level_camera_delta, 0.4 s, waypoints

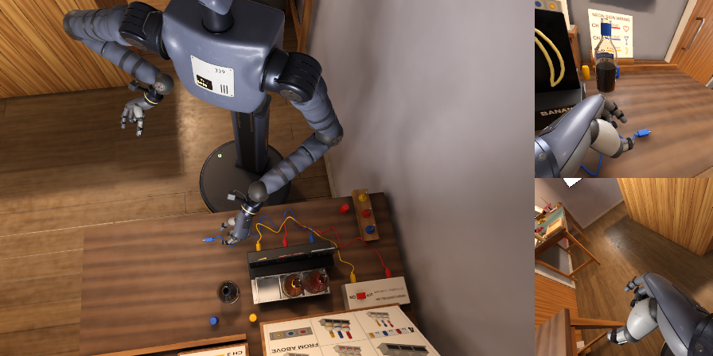R -480 1186 632, -26 57 -78, -78 35 51, 53, tips 15 0 124, 15 93 125, 6 43 74, -10 40 66, -22 39 59. L -136 1290 261, -68 73 -8, -12 0 99, 15, tips 15 -26 124, 15 -69 126, 6 -44 74, -10 -40 66, -21 -39 59. Base. Camera 1350, 2 94 35, 100 -2 0

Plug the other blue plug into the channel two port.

R500500500500500500499t500500500i500500500r500500500l500500500 L461531493500497499501t500500501i500500500m500500500r500500500l500500500 B500500500
